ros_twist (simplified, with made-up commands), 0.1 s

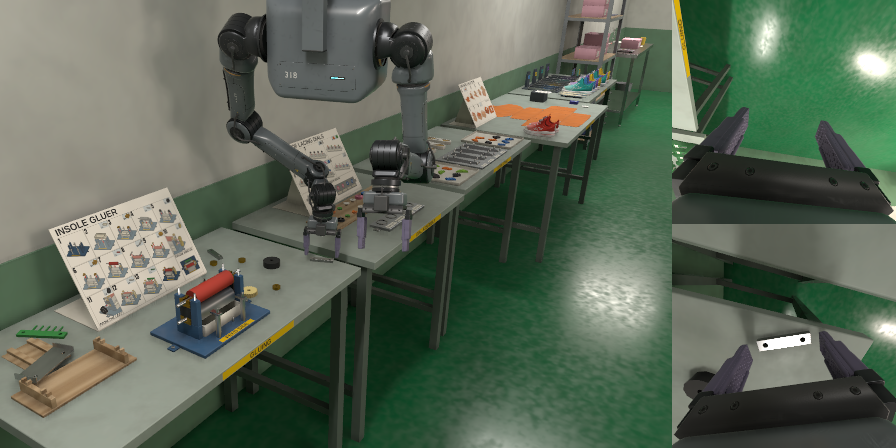R -94 -34 35, 0 -1 -100, -16 99 -1, 94. L 417 279 328, 34 8 -94, 2 100 9, 94. Base. Camera 1679 536 908, -89 -26 -38, -29 96 2

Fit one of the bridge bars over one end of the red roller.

right_twist: {linear: {x: 0.003, y: 0.002, z: -0.061}, angular: {x: 0.00, y: 0.00, z: 0.00}}
right_gripper: {position: 0.094}
left_twist: {linear: {x: 0.000, y: 0.000, z: 0.000}, angular: {x: 0.00, y: 0.00, z: 0.00}}
left_gripper: {position: 0.094}
cmd_vel: {linear: {x: 0.000, y: 0.000}, angular: {z: 0.00}}
